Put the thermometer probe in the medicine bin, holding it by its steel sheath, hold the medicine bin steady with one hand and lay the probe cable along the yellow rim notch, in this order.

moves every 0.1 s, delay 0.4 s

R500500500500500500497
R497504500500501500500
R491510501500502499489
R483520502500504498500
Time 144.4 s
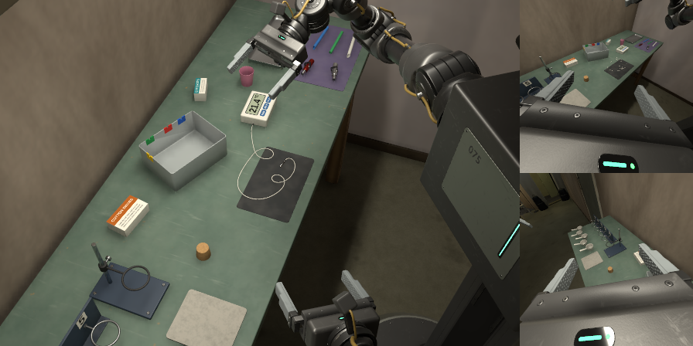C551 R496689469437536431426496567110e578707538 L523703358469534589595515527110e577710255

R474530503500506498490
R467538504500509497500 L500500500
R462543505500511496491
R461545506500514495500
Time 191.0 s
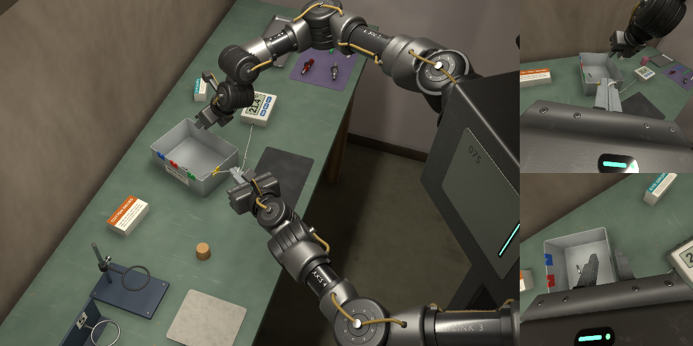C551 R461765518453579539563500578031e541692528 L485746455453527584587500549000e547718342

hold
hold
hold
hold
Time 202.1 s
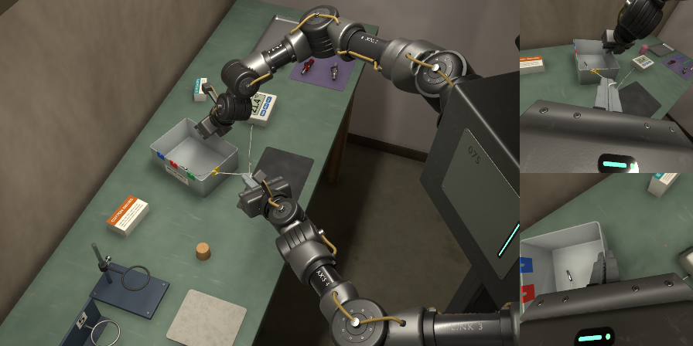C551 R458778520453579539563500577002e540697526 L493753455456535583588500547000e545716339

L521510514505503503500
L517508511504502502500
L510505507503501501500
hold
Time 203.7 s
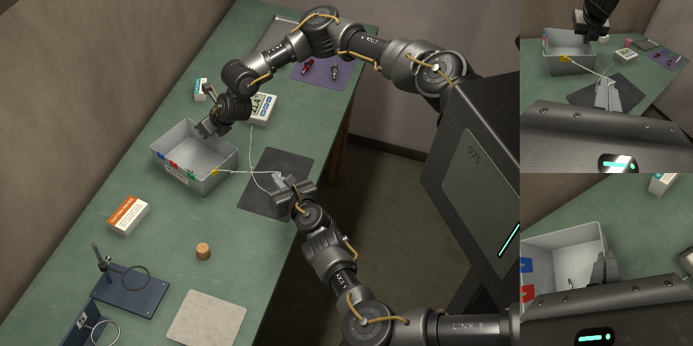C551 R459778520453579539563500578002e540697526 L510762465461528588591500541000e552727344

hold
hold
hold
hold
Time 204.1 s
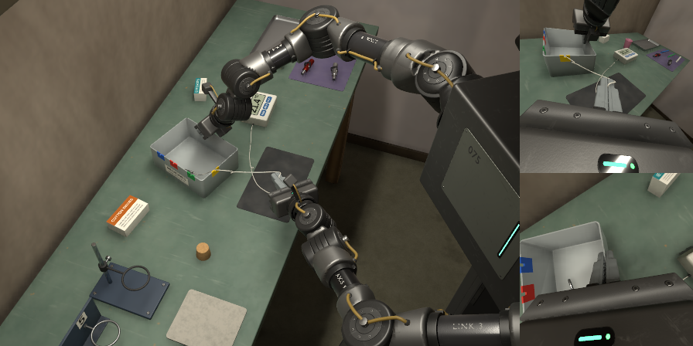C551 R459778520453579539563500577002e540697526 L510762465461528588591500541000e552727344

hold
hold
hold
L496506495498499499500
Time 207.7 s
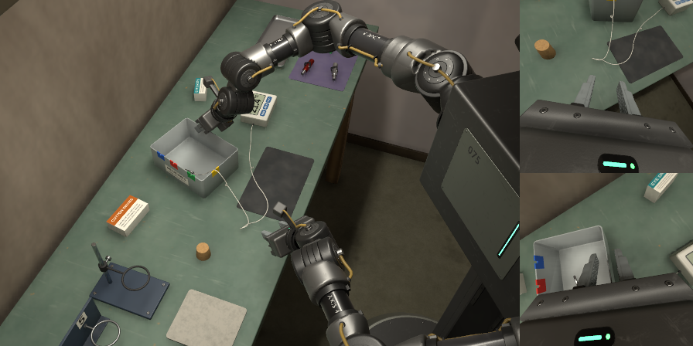C551 R460769519452579539563500578030e541693527 L509771429460568562584500554040e544716323

R507483496
R503492498500499500500
R501497499
hold
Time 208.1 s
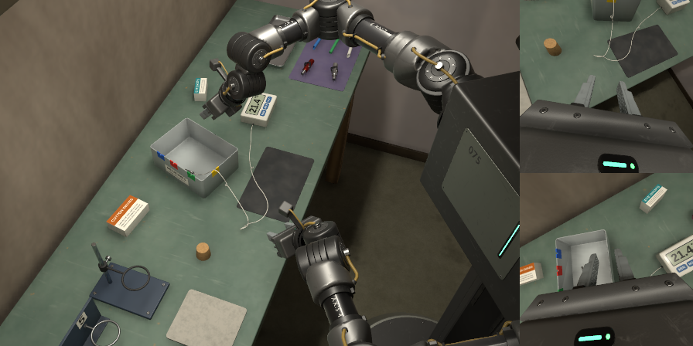C551 R466753516449578536558500581030e545687531 L512766426461569560584500554040e543714320

hold
hold
hold
hold
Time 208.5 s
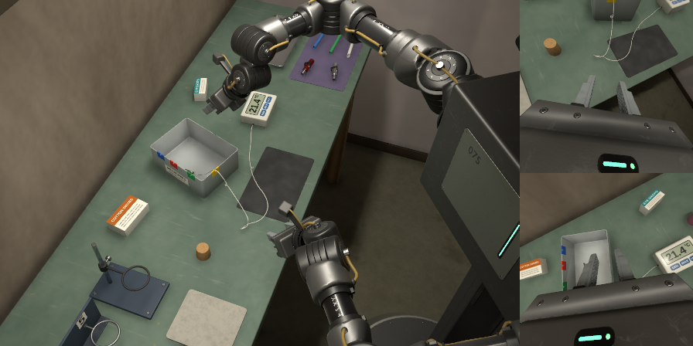C551 R467749514448578535556500583030e546685532 L512766426461570560584500554040e543713320

hold
hold
hold
hold
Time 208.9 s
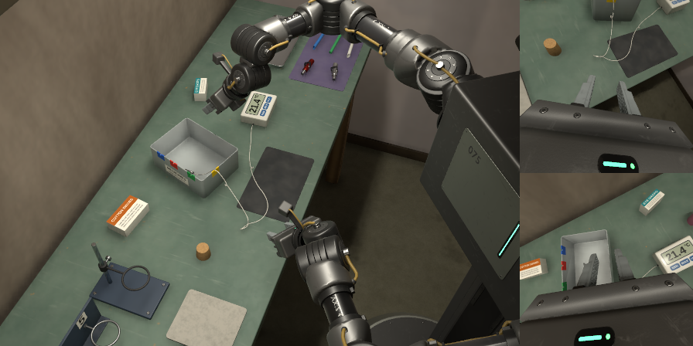C551 R467749514448578535556500583030e546685532 L512766426461570560584500554040e543713320

hold
hold
hold
hold
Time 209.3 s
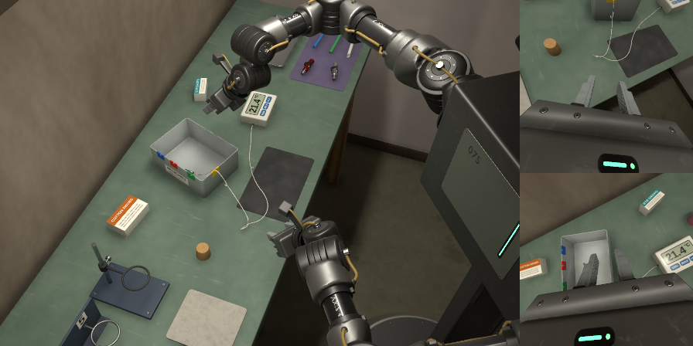C551 R467749514448578535556500583030e546685532 L512766426461570560584500554040e543713320

hold
hold
hold
hold
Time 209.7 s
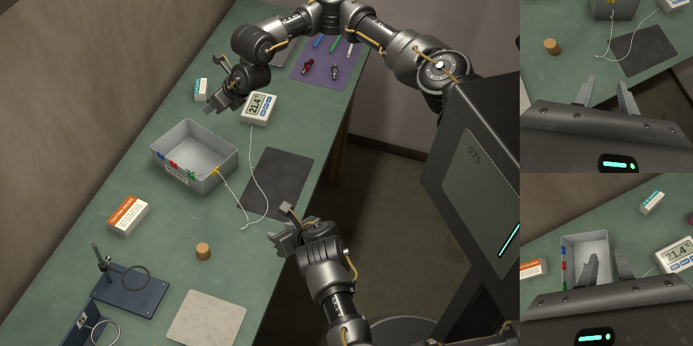C551 R467749514448578535556500583030e546685532 L512766426461570560584500554040e543713320

done
